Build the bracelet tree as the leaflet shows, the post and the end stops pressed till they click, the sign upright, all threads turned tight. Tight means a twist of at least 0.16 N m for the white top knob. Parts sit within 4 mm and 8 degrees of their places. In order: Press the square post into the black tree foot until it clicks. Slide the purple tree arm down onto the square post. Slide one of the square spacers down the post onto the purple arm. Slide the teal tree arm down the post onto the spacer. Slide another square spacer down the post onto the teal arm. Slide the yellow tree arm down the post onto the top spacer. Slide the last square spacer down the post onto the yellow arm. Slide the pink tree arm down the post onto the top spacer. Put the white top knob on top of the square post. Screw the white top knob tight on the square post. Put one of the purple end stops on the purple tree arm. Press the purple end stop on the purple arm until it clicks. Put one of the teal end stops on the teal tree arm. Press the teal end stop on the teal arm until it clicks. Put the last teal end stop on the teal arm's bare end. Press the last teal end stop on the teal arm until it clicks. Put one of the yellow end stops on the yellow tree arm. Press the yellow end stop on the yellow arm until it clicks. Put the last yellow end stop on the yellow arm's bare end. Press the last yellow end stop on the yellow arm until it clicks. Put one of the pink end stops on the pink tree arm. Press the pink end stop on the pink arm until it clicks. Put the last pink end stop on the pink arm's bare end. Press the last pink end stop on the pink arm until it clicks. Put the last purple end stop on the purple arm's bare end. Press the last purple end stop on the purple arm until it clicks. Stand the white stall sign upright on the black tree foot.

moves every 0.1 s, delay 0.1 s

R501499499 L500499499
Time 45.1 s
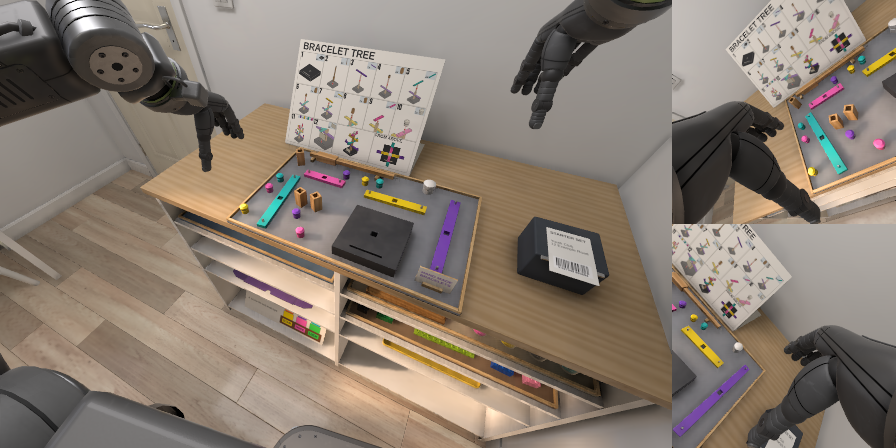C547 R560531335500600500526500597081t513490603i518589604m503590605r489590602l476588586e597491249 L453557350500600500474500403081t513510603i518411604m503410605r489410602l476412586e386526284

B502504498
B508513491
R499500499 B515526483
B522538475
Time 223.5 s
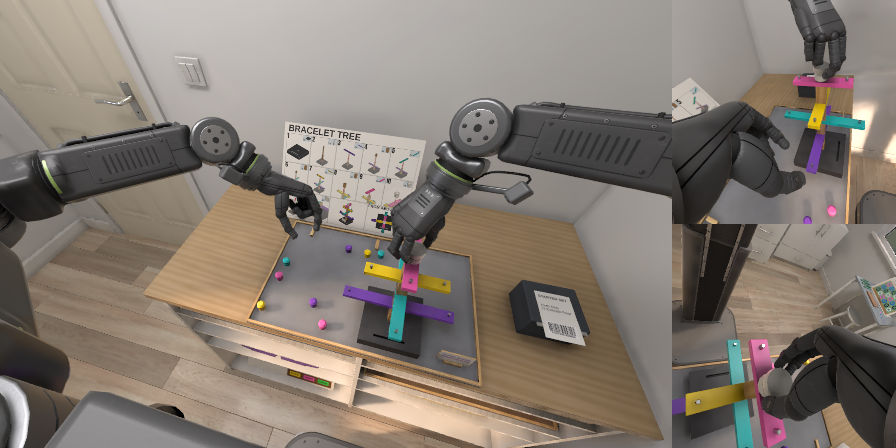C547 R533585319514599509418517445030t513518605i520560605m505561606r491534555l482533550e599528278 L486588332522587455409501458018t513481605i513439606m505464562r492466556l482467550e394547300

R501499498500475499500t500500499i500494500m500494500e485495509
R501499498500492500500t500505499i499497499m500498499
R501499499500509499500t500515496i499494498m500496497r500500498l501500498
R501500499500524500500t501524493i498491497m500492496
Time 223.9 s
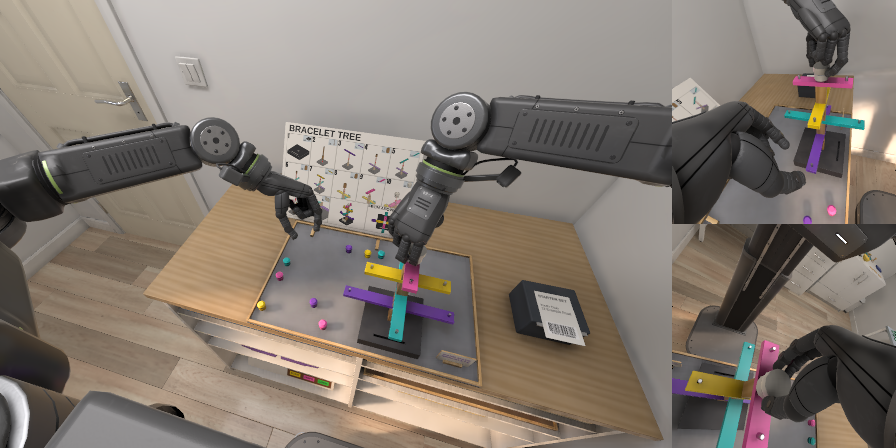C547 R533586319511599513436517425028t513518605i520558606m505558606r491534555l482533550e593526282 L486588332522587455409501458018t513481605i513439606m505464562r492466556l482467550e394547300

R501500500500540499500t502525492i498489497m500490496r500500497e513491487
R500500500501552500500t503523493l501500498
R500499500501559500500i499488497r500500498e516479478
R500499500501562500500r500500498l500500498
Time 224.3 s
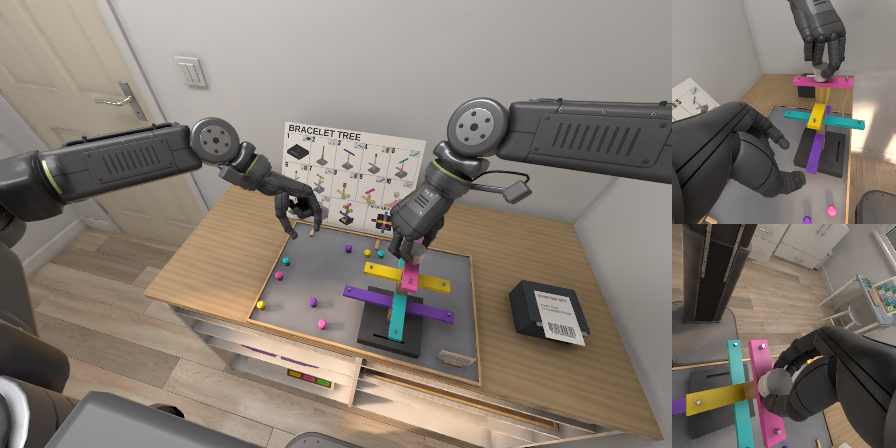C547 R533585319516598507410518460026t512520604i520558605m505558605r491534552l483533547e597523278 L486588332522586455409501458018t513481605i513439606m505464562r492466556l482467550e394547300

R501500500500564500500r500500498l500500498e506467477
R501500500500564500500
R502500500501564501500r500500498l500500498e492462481
R502500500501563500500e490469486
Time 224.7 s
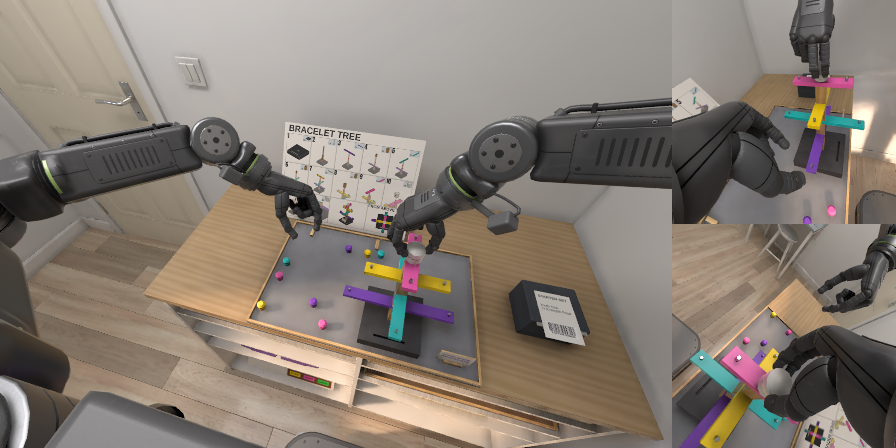C547 R533586319517598494406518530025t512520604i521558605m505558605r492534550l482533545e599513271 L486588332522586455409501458018t513481605i513439606m505464562r492466556l482467550e394547300

R502500499501563500500e491479492
R502500499500563500500t504523493r500501498l500501499e494492499
R502500500501563500500e490495504
R502500500501564500500
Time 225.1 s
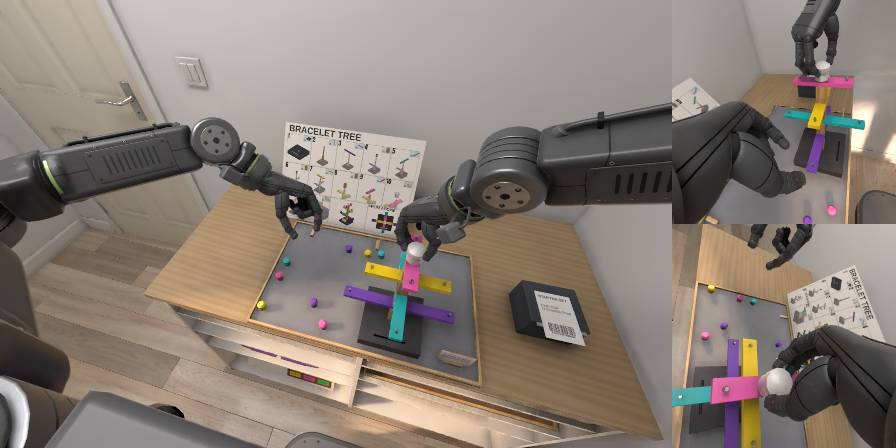C547 R534586319509598484449519584025t512520604i521558605m505558605r492534548l482534544e597505267 L486588332522586455409501458018t513481605i513439606m505464562r492466556l482467550e395547300

R502500499501564499500
R502500499501562499500
R502500499501554499500e466486513
R502500499501544499500
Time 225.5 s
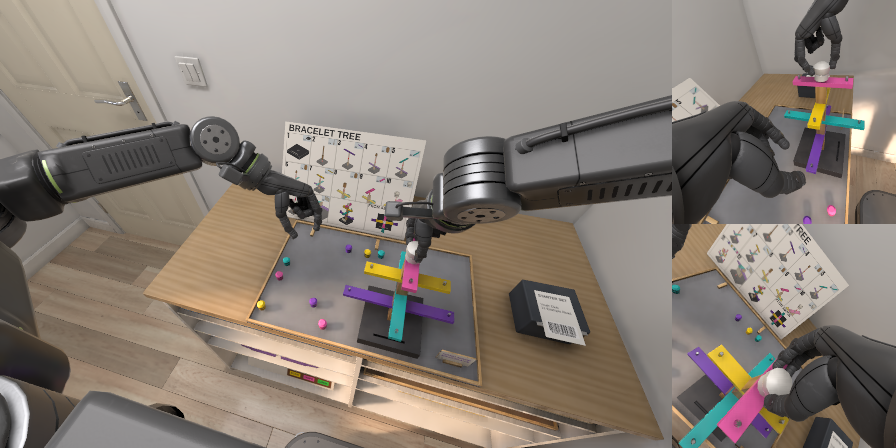C547 R534585319496598482517518597025t512520604i521558605m505558605r492535548l482534543e590501270 L486588332522587455409501458018t513481605i513439606m505464562r492466556l482467550e394547300

R502500498500528499500t505523492r500501499l500501499
hold
R501500498500505499500
hold
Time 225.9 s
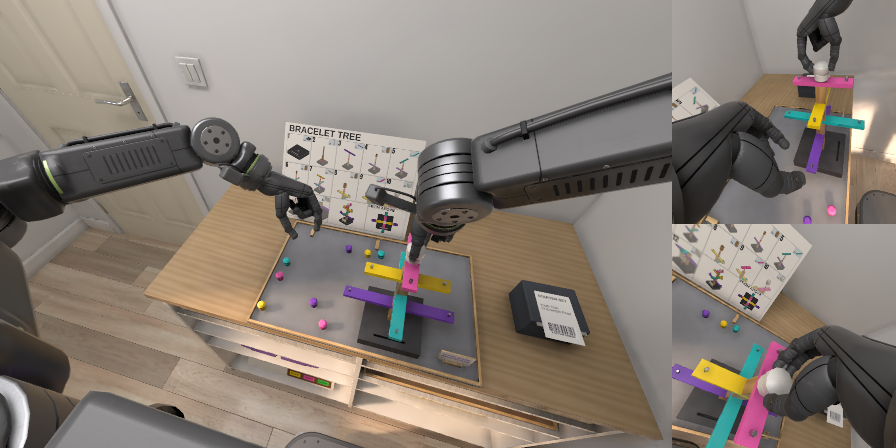C547 R534586319491598485547518587025t513520604i521558605m505558605r492535547l481535543e583499272 L486588332522587455409501458018t513481605i513439606m505464562r492466556l482467550e395547300

hold
hold
R501500499499498500500t502512498i498494499m500495499
R501500499499495500500t500499500i500499500m500499500
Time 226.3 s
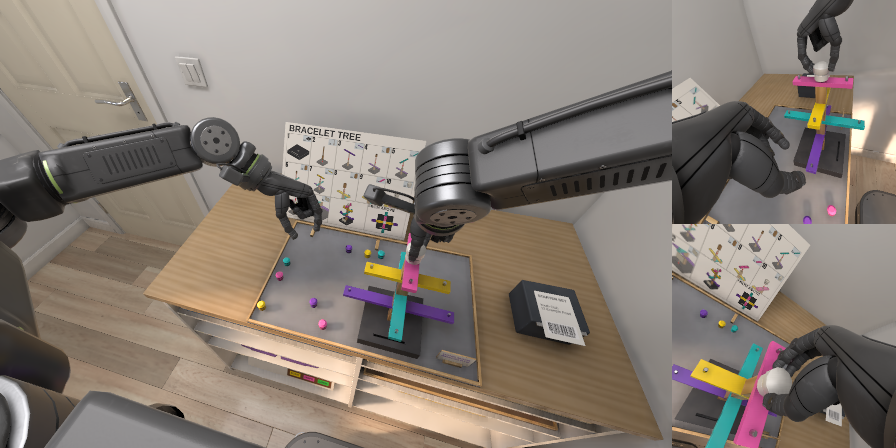C547 R534586319492599485547517586025t514520604i521558605m505558605r492536547l481535542e582499272 L486588332522587455409501458018t513481605i513439606m505464562r492466556l482467550e394547300

R500500499500485500500i500501500m500501500
R500500499500475501500t500499500i500502500m500502500
R500499499500460501500t500499500i500502500m500503500e525510492
R500499499500448501500t500498500i500503500m500503500
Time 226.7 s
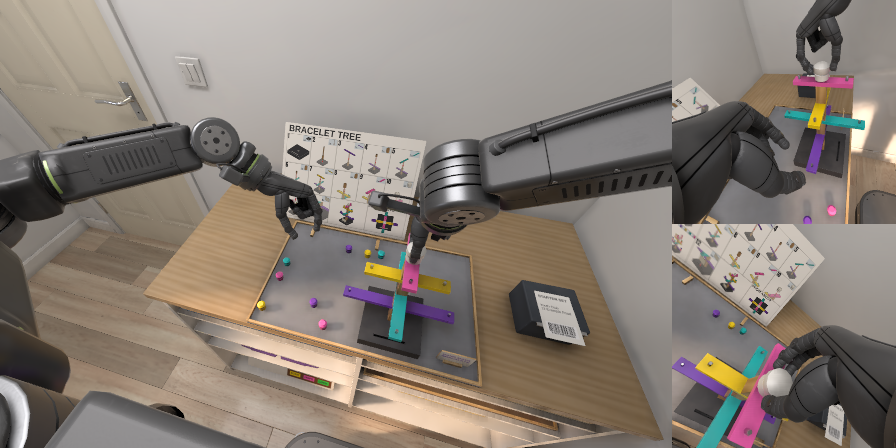C547 R534586319495598483531518594030t514517605i521560606m505560605r492536547l481535542e585500271 L486588332522586455409501458018t513481605i513439606m505464562r492466556l482467550e394547300

R500499498500440500500t499495500i500505500m500505500r500500502l500499503
R499499498500438500500t499496500i499504500m500503500r500499503
R500499498500437501500m500502500r500498506l501498505
R499499499500437501500r500499505l501500503
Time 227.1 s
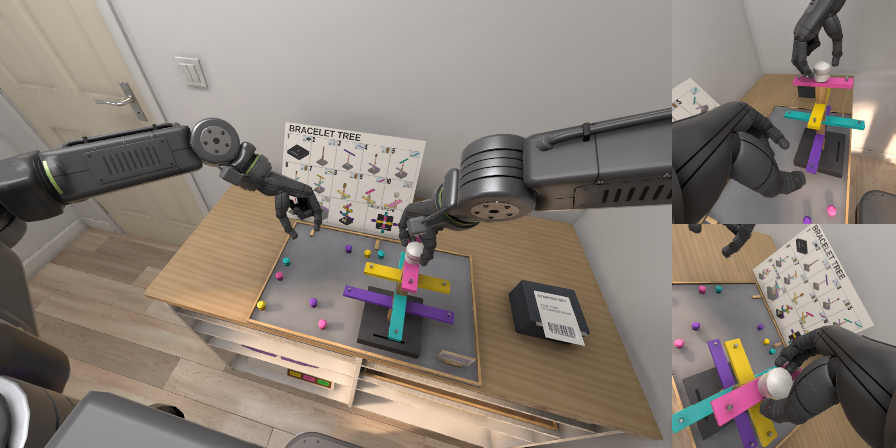C547 R533586319507598482466519592039t513513605i520565606m505565605r492535549l481534545e595505269 L486588332522587455409501458018t513481605i513439606m505464562r492466556l482467550e394548300

R500499499501437501500l500500503e523540504
R500499498501437502500r500500502
R500499497500436502500t500501500r500500502
R500500497499436502500l500500501e500537518
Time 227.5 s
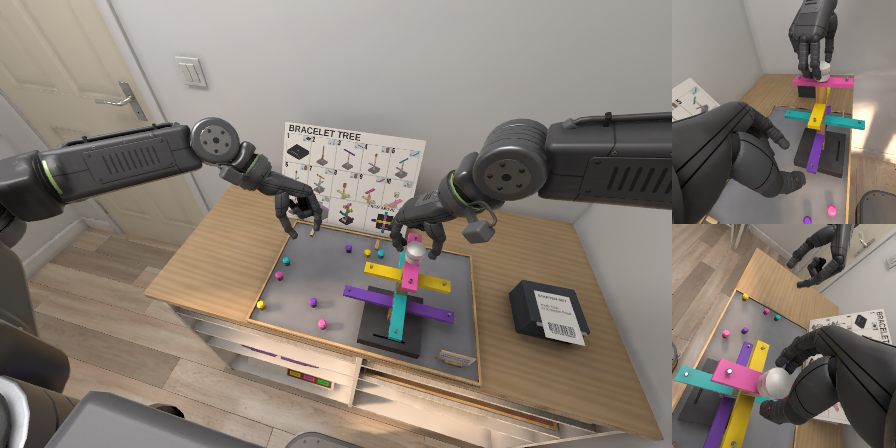C547 R533585319516598492414518547039t513513605i520565606m505565605r492534554l481534549e603517269 L486588332522587455409501458018t513481605i513439606m505464562r492466556l482467550e394547300

R500500497499436501500l501499501
R499500497500436501500t500503500i500496500m500498500l501499501
R499500497500436501500t500505500i500494500m500495500e478511523
R500499497500438501500t500505500i500494500e470492522
